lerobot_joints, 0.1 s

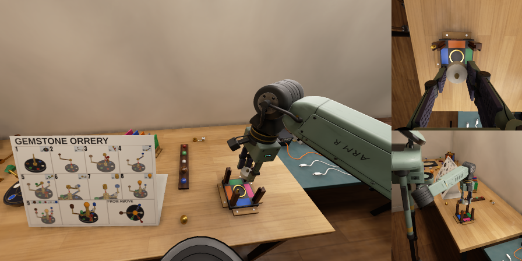R joints 97 109 -61 129 -57 99 -62, 507 -133 153, 0 0 -100, 98 21 0, 36. Torso joints 592. Base. Camera 242 9 514, 78 8 -62, 10 -99 0
{"j1.pos": 96.9, "j2.pos": 109.1, "j3.pos": -60.8, "j4.pos": 129.0, "j5.pos": -56.7, "j6.pos": 98.7, "j7.pos": -62.3, "grip.pos": 30, "t1.pos": 591.8, "forward.pos": 0.0, "left.pos": 0.0, "turn_left.pos": 0.0}

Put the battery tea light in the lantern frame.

{"j1.pos": 96.9, "j2.pos": 108.8, "j3.pos": -61.3, "j4.pos": 129.4, "j5.pos": -57.2, "j6.pos": 98.4, "j7.pos": -62.3, "grip.pos": 28, "t1.pos": 591.7, "forward.pos": -0.1, "left.pos": 0.0, "turn_left.pos": 0.0}
